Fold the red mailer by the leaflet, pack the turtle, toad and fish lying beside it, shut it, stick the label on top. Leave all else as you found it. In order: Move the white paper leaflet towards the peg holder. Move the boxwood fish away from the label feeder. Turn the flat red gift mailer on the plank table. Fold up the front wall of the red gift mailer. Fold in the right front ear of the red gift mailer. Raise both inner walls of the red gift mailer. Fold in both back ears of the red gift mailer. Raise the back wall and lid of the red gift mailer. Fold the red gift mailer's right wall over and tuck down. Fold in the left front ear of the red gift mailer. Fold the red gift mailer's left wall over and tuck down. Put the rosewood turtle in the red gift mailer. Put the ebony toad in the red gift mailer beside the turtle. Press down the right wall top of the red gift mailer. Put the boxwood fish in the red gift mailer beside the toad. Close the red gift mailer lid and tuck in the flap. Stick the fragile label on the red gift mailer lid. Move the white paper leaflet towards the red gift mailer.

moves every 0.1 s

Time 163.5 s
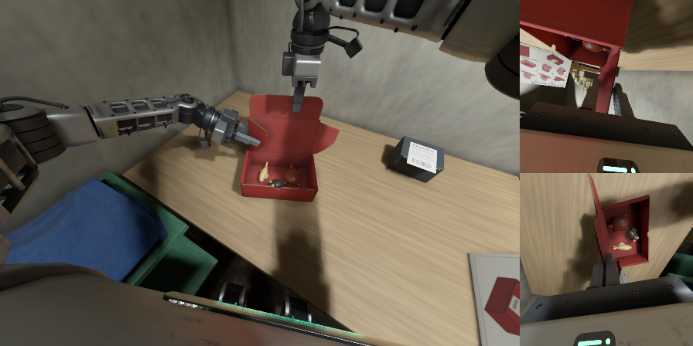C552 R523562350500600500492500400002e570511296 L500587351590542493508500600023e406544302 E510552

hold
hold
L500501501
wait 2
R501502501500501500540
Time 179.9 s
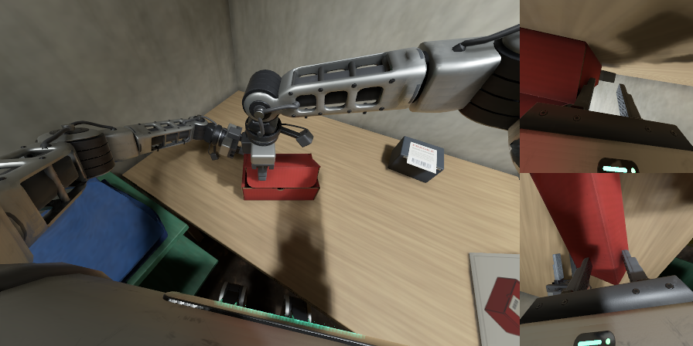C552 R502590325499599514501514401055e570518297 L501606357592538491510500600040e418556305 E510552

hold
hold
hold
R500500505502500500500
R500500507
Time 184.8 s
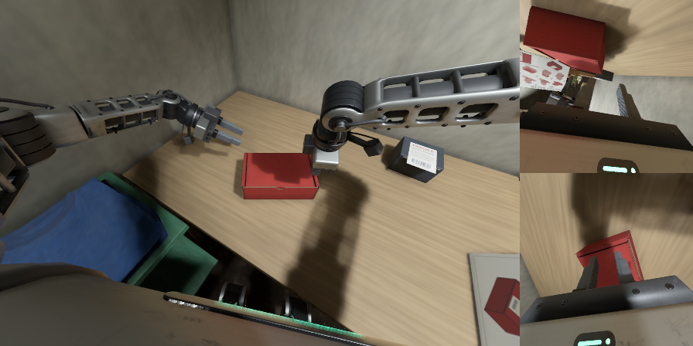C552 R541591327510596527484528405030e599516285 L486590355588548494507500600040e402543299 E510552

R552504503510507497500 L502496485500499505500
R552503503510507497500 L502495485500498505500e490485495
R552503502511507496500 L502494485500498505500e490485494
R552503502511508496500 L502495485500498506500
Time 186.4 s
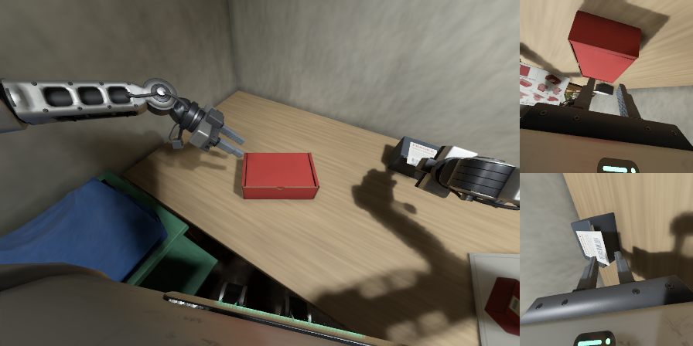C552 R618595331540565564464576445030e630528241 L488584337574567501499500600040e393529293 E510552

hold
hold
R504504507
R509509513
R510511515 L500500500
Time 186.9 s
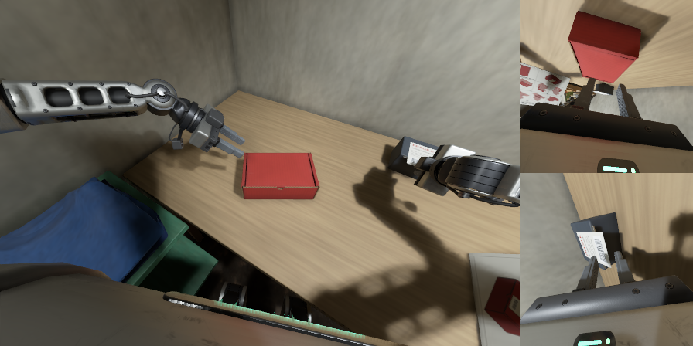C552 R620597334541565564464576445030e629528243 L488584337574567501499500600040e393529293 E510552

R509509514
R506501510
R504494505
R503490503
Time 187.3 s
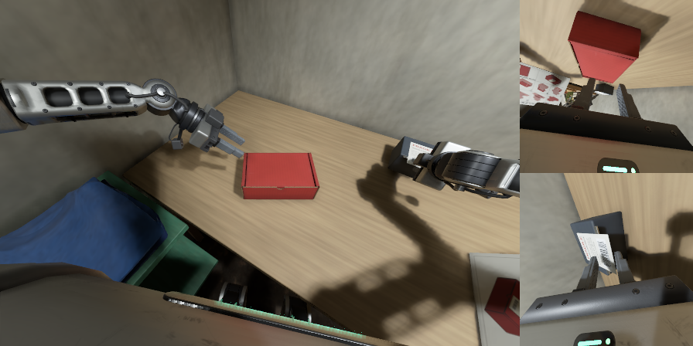C552 R623598338540565564464576445030e628528246 L488584337574567501499500600040e393529293 E510552

R503491503
R503494503
hold
hold
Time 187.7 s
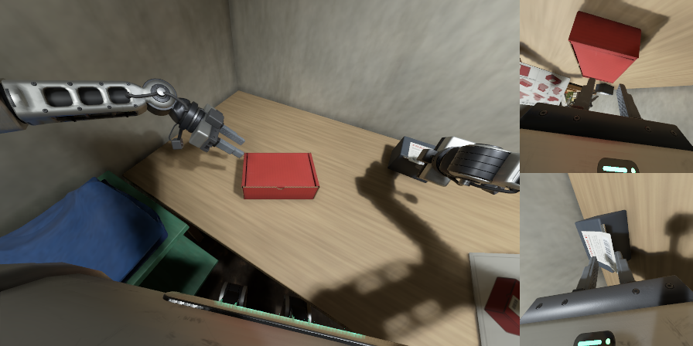C552 R623595339540566564464575445031e629527245 L488584337574567501499500600040e393529293 E510552

hold
R502500502500501499469 L500500500500500500460
hold
hold
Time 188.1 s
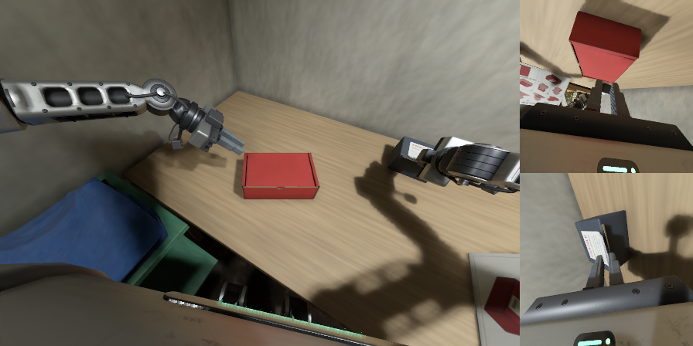C552 R623595339541565564465576445000e629527246 L488584337574567501499500600001e393529293 E510552

hold
hold
hold
hold
hold
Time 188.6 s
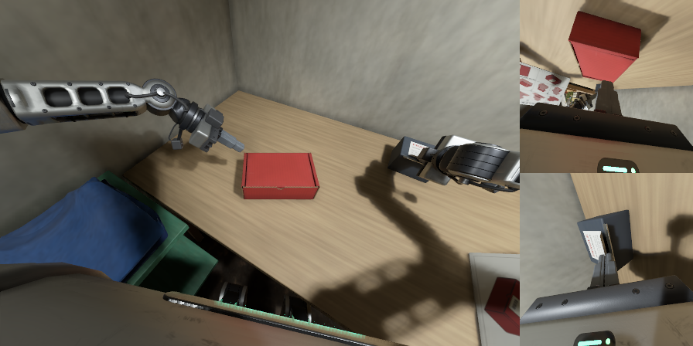C552 R624595339541565564465576446000e629527246 L488584337574567501499500600000e393529293 E510552

R497498494
R490489484
R484475476e505492478
R485460478e504489476
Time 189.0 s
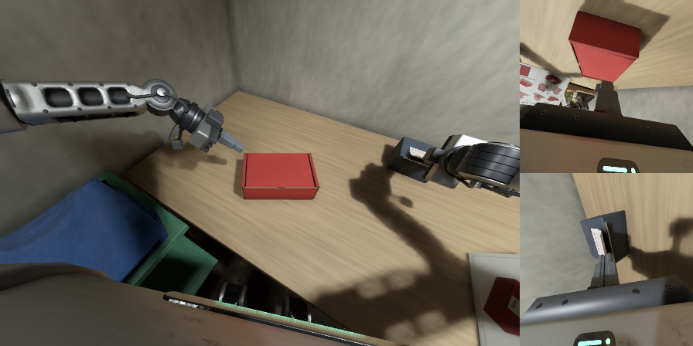C552 R619588333541565564465576445000e630527240 L488584337574567501499500600000e393529293 E510552

R486454486500499500500
R483454494500498500500
R472463499500495500500
R456482502500492500500
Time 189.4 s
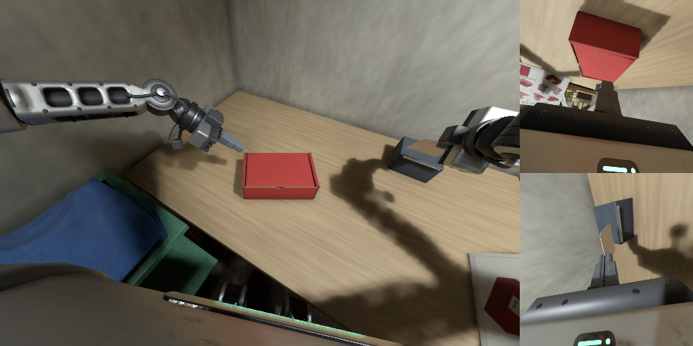C552 R609570330537565566468576444000e631522235 L488584337574567501499500600000e393529293 E510552

R446496503500491500500e494490527
R444502502500491500500e492490532
R444502502500490500500e489490534
R443502502500490500500e487493537
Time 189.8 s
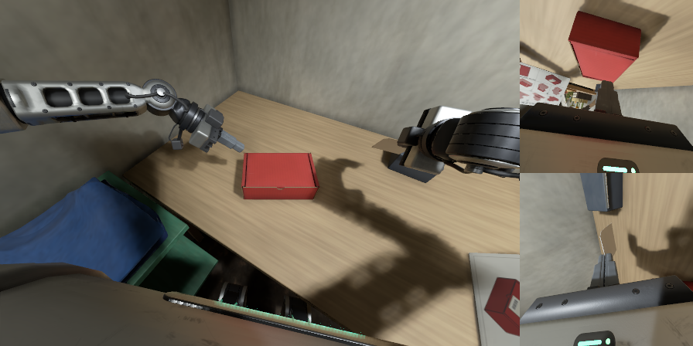C552 R584570330528565571476576440000e627518249 L488584337574567501499500600000e393529293 E510552

R443501502500490500500e483494539
R443502501500490501500e480495539
R444502501499490501500e476495539
R444501502500490500500e471495540
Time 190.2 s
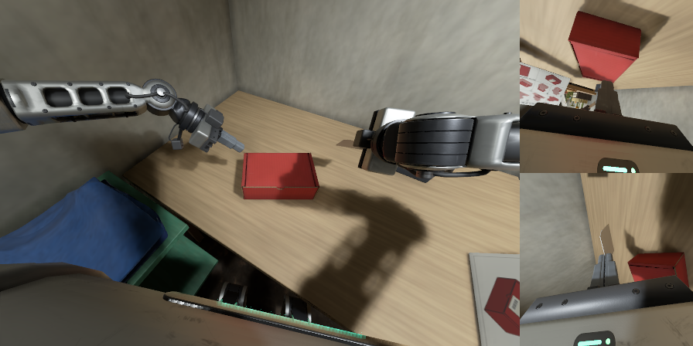C552 R559571331516565574485576436000e618516266 L488584337574567501499500600000e393529293 E510552

R444502502500490500500
R444502501500490500500
R444501501500490500500
R444501501500491500500
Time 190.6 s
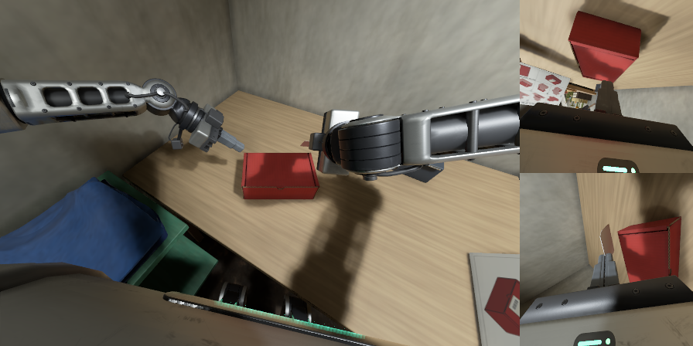C552 R535571331506565576495576435000e603515282 L488584337574567501499500600000e393529293 E510552

R450501501500492500500e465498525
R460501501500493500500
R473501500500495501500
R488501500
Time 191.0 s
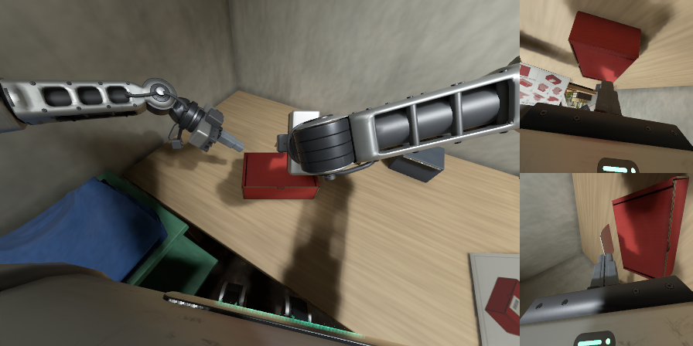C552 R519572331499565576500576435000e590515290 L488583337574567501499500600000e393529293 E510552

R498500500500499500500
hold
hold
hold
hold
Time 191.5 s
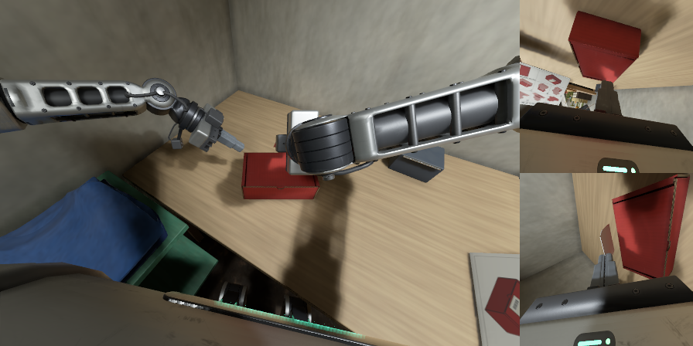C552 R519572331499565576501576435000e589515290 L488583337574567501499500600000e393529293 E510552

R500509500 L507501502
R501517499 L515502503e511497511
R501521499 L521502504
R501521498 L524502504
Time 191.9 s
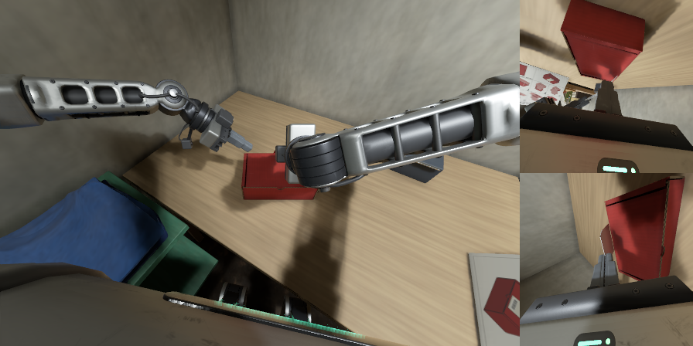C552 R520579330499565576501576435000e589519291 L495585339574567501499500600000e396529297 E510552

R500520494 L526503504
R500519490 L528503505
R500518489 L529502505
R500516491 L529503505
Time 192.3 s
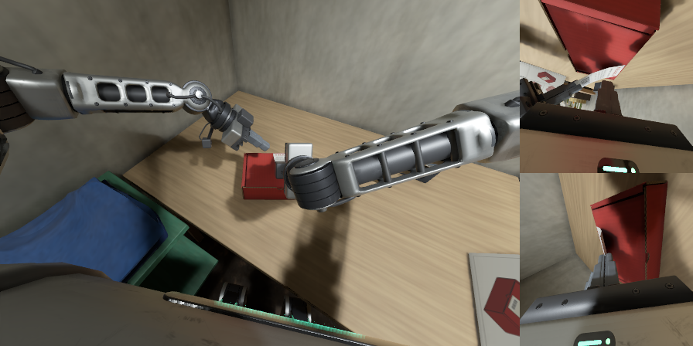C552 R520588327499565576501576435000e588525292 L507586341574567501499500600000e406529304 E510552

R500516493 L528507505
R500516494 L526511504
R500515495 L522513503
R500512497 L517515501
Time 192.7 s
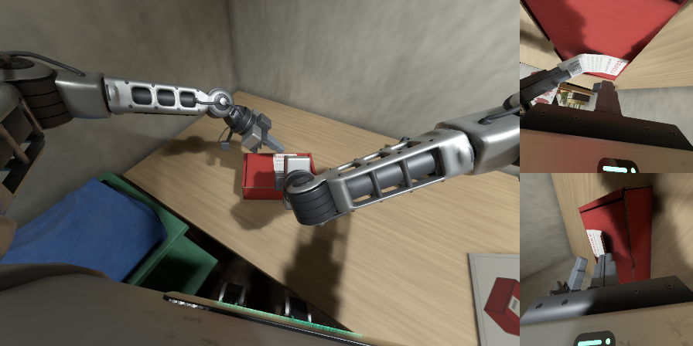C552 R520594324499565576501576435000e586530293 L518591342574567501499500600000e415531310 E510552

R500509498 L511515501
R500507499 L508513500
L504513500e508504503
L501514500e505502502
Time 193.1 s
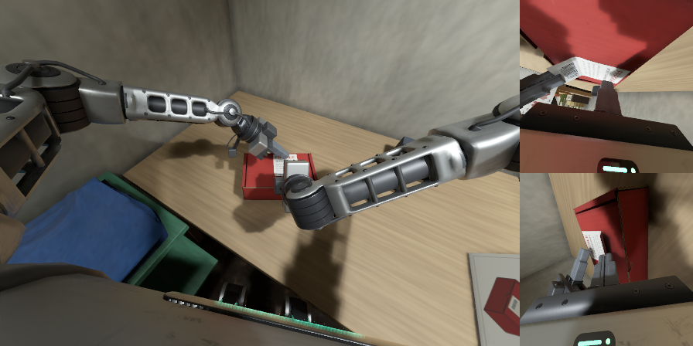C552 R520596324499565576501576435000e586532293 L521597343574567501499500600000e420534311 E510552

R500501500e500497500 L499512501e502504501
L500508500e502507500
L500504500e501503500
L499505499500500501500e500501500
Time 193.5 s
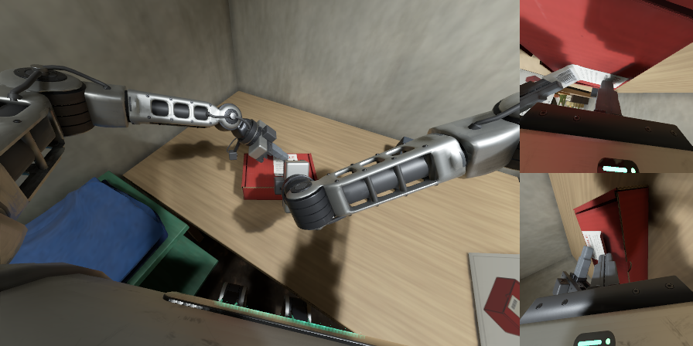C552 R520596324499565576501576435000e586531293 L521599343575566501498499600000e420535312 E510552

Le500501500
hold
R500501500499500500520
R500499500
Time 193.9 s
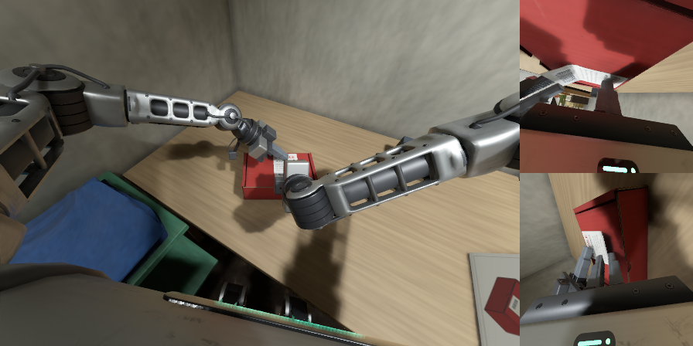C552 R520596324499565576501576435020e586531293 L521599343575566502498499600000e420535312 E510552

R500498500
R500497500
R500497499
R501495494
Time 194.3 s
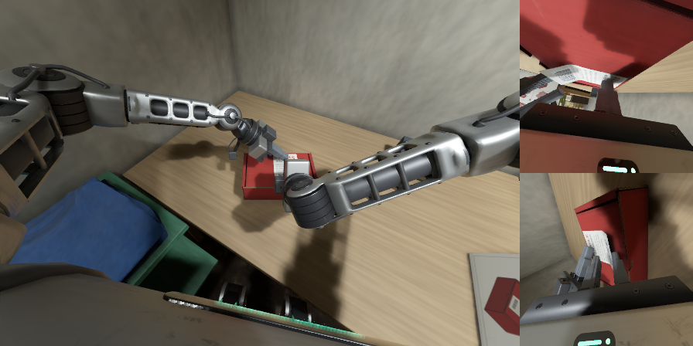C552 R520595323499566576501576434020e586531293 L521599343575566502498499600000e420535312 E510552

R502491489
R506483488495500501500
R512476491490500500500
R518471494486500500500
